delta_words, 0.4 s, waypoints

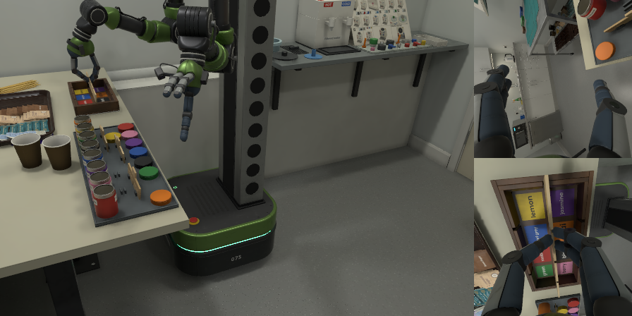R -531 483 1413, 8 99 7, 90 -10 42, 0, tips 0 -8 144, 12 7 146, -12 6 146. L -118 354 807, -13 46 -88, 7 89 45, 126, tips 0 75 145, 12 -74 147, -12 -74 147. Base. Camera 1306, 1 50 87, 100 -3 0

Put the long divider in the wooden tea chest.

R left 1 down 4 near 3t500528483i500472483m500472482 L right 0 B500500500
